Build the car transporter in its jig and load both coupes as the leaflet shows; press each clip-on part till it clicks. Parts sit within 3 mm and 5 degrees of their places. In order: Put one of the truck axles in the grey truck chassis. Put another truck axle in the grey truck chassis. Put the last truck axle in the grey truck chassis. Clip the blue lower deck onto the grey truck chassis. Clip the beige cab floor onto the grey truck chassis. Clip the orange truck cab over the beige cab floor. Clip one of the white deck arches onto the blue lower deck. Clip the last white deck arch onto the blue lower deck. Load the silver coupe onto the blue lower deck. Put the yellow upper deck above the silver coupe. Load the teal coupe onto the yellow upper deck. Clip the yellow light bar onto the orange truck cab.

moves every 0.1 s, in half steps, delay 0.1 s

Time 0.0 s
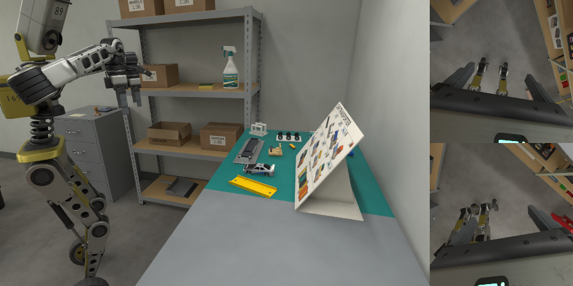C522 R414552469500600500546500411110e383519408 L399564554500600500546500411110e353514610

hold
R500504500 L500504500
R500514500e500514500 L500514500e500514500
R500528500e500530500 L500528500e500530500
R500540500e500540500 L500540500e500540500
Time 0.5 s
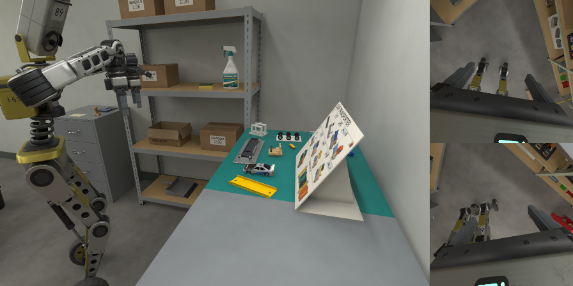C522 R414557469500600500546500411110e383522408 L399569554500600500546500411110e353518610

R500550500e499544498 L500548500e500544500
R500552500e499546498 L500552500e500546500
R500546500e500546500 L500548500e500546500
R500542500e500544500 L500542500e500544500
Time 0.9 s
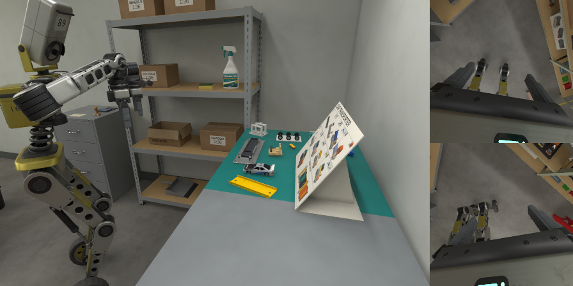C522 R414567469500600500546500411110e383532408 L399578554500600500546500411110e353528610

R500542500e500542500 L500542500e500542500
R500540500e500540500 L500540500e500540500
R500540500e500540500 L500540500e500540500
R500540500e500540500 L500540500e500540500
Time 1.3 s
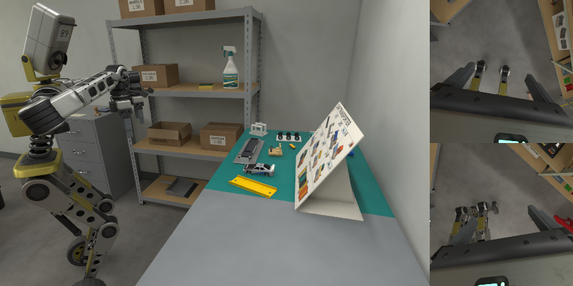C522 R414576469500600500546500411110e383542408 L399587554500600500546500411110e353537610

R500542500e500542500 L500542500e500542500
R500540500e500542500 L500540500e500542500
R500532500e501538502 L500532500e500538500
R500518500e501524502 L500518500e500524500
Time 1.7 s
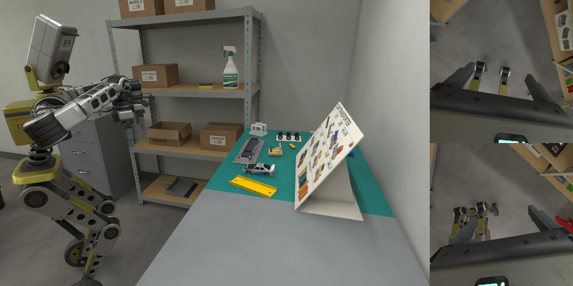C522 R414584469500600500546500411110e383551408 L399596554500600500546500411110e353546610

hold
hold
hold
hold
hold
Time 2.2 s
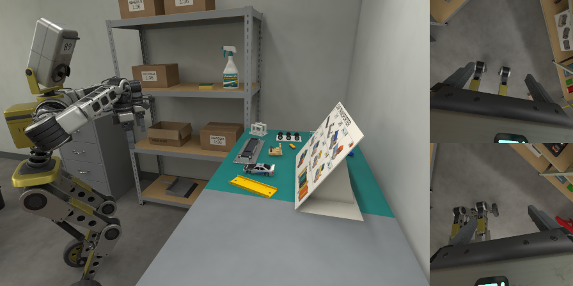C522 R414585469500600500546500411110e383552408 L399597554500600500546500411110e353547610

B501500498
B504500488
B509500473
L502500499 B515499457
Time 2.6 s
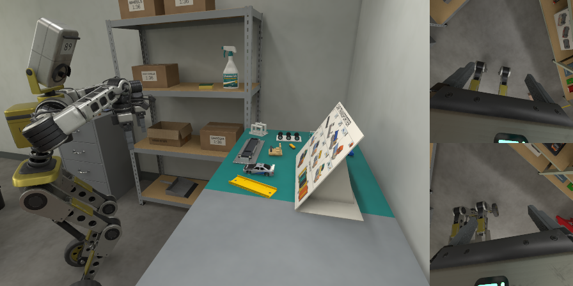C522 R414585466500600500542500409110e381552406 L402597552500600500542500409110e359547609

R500500497 B519499445
B522499437
B524499432
L502500499 B524498432
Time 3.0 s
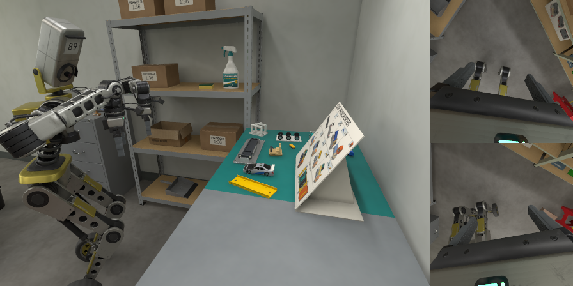C522 R411585448500600500522500402110e368552397 L418597534500600500522500402110e384547601

B522498435
B519499442
L498500501 B516500453
B512500467
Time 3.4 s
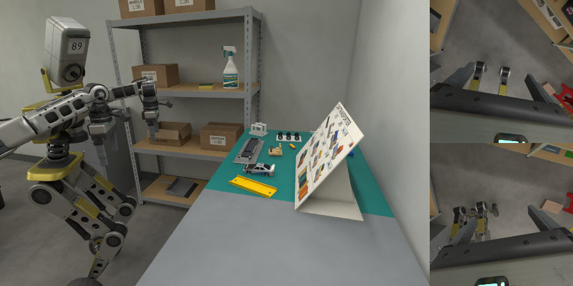C522 R406585435500600500507500400110e354552391 L426597519500600500507500400110e407547589

B506500483
R501500502 L500500503 B505500492
B513500489
B527499478
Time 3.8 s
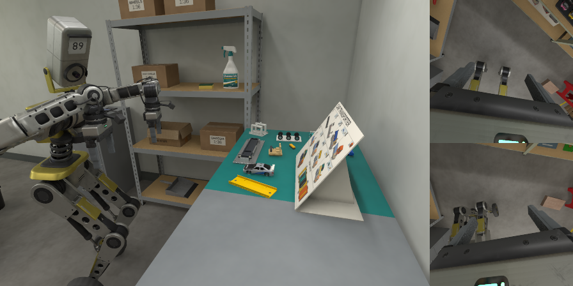C522 R406585432500600500502500400110e352552390 L430596516500600500502500400110e414547586

B541498467
R502502499 B552498459
L500502497 B558498454
R500502500 B559498453
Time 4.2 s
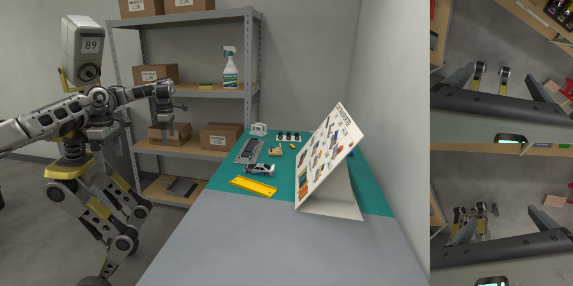C522 R417585423500600500490500400110e358552388 L450597503500600500490500400110e443547574

B555498455
R499500498 B549498460
B539498468
B526499478
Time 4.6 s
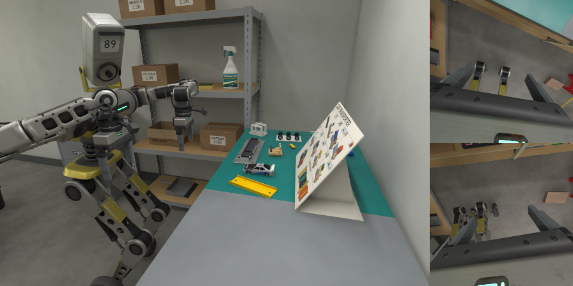C522 R427585412500600500478500402110e363552384 L470597486500600500478500402110e471547558

L498498501 B511500490
R500498503 L498498504 B507500499
B514500503
B529500504
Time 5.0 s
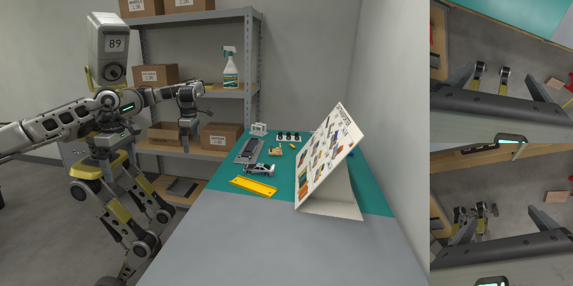C522 R430585410500600500477500403110e367552383 L474596484500600500477500403110e477547556

B542500505
B552500506
L502500499 B558501506
B561501507
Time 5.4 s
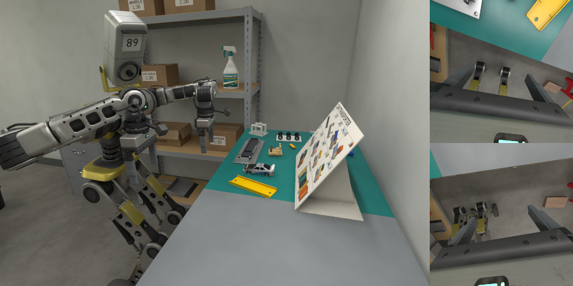C522 R453585406500600500478500402110e390552378 L496597481500600500478500402110e497547553

B561501507
B558500507
B551500506
B543500505
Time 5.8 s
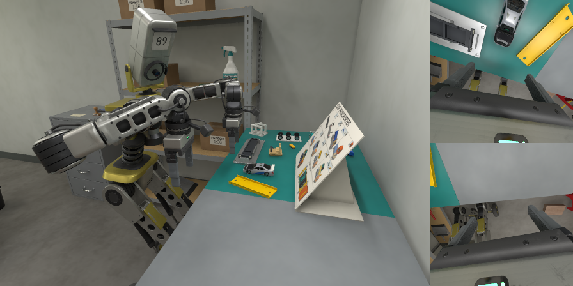C522 R481585401500600500480500402110e418551373 L522597477500600500480500402110e521547550

B532500504
B519500502
B507500501
hold
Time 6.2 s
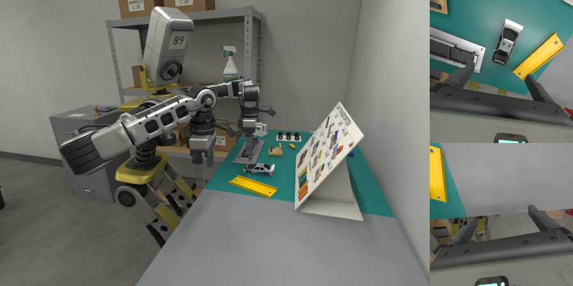C522 R492585400500600500481500402110e429551371 L532597476500600500481500402110e530547548

hold
hold
hold
L503500503500498500460
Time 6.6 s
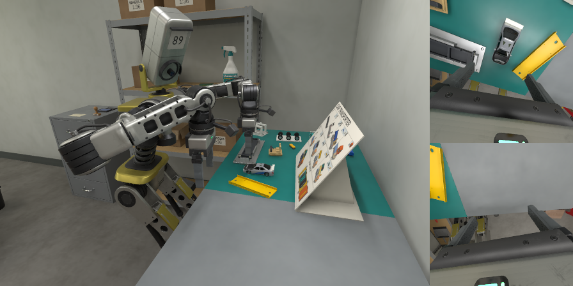C522 R491585400500600500481500402110e429552371 L531597476500600500481500402110e530547548

L511502520500492500460
L523504541500484500460
L536508563500472500460
L549510582500464500463
